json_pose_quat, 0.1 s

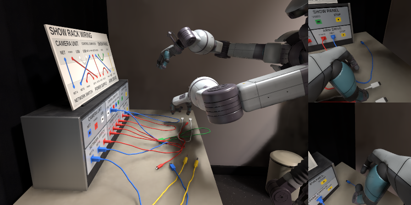R 778 -349 1133, 45 17 -88, 35 -94 0, 21, tips 24 29 134, 25 87 135, 9 54 93. L 645 -305 867, -4 -47 -88, -100 7 0, 47, tips 21 -12 153, 21 -104 154, 9 -54 93. Base. Camera 697 960 1275, 8 -96 -26, -100 -8 -1
{"right": {"position": [0.778, -0.349, 1.133], "rotation": [0.043, -0.953, -0.173, -0.246], "gripper": 0.021, "thumb": [0.024, 0.029, 0.134], "index": [0.025, 0.087, 0.135], "middle": [0.009, 0.054, 0.093]}, "left": {"position": [0.645, -0.305, 0.867], "rotation": [0.177, 0.662, -0.710, 0.163], "gripper": 0.047, "thumb": [0.021, -0.012, 0.153], "index": [0.021, -0.104, 0.154], "middle": [0.009, -0.054, 0.093]}, "base": [0.000, 0.000, 0.000]}

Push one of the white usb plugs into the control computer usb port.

{"right": {"gripper": 0.022, "index": [0.025, 0.088, 0.135]}, "left": {"position": [0.639, -0.313, 0.864], "rotation": [0.176, 0.663, -0.709, 0.164], "middle": [0.009, -0.055, 0.092]}}
